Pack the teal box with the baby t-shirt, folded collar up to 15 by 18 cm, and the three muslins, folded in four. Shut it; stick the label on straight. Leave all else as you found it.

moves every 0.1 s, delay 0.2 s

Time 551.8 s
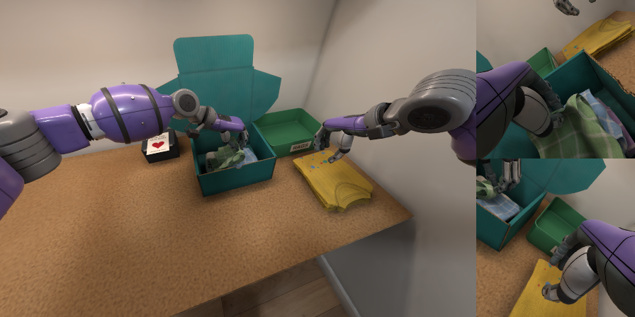C546 R561576331500600501465499594032t515523624i521570625m504570625r487571621e621536253 L500591353520598507407521470000t516457621i521442624m504443624r487445621e416538293 E500546

hold
L501503500
L502507500e502500502
L502509500
L502508501
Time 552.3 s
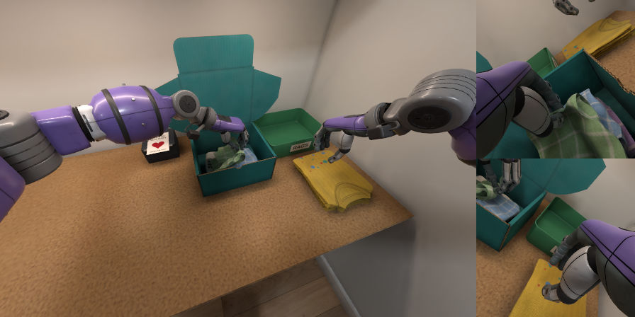C546 R561576331500600501465499594032t515523624i521570625m504570625r487571621e621536253 L500592353520598507407521470000t516457621i521442624m504443624r487445621e416539293 E500546

L502508501
L502508501
L502505501t500498500i500503500m500500499r500499500
L502502500t500506502i500498500m500497500r500495500
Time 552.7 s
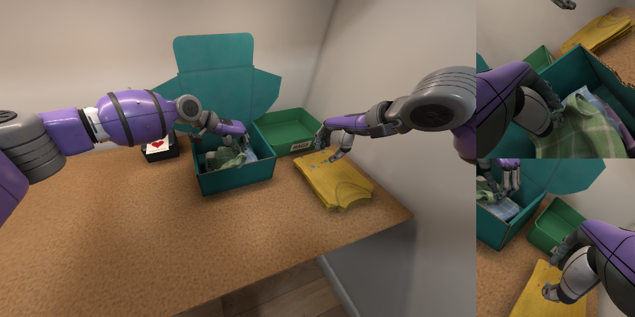C546 R561576331500600501465499594032t515523624i521570625m504570625r487571621e621536253 L501595353520598507407521470000t516457621i521442624m504443624r487445621e418539294 E500546

L502500500t499513503i500493501m500493501r500490500
L503499501t500511502i500495501m500496501r500494500
L503499501t500512501i500492501m500493501r500492500
L503499501t500503500i500498500m500498500r500498500
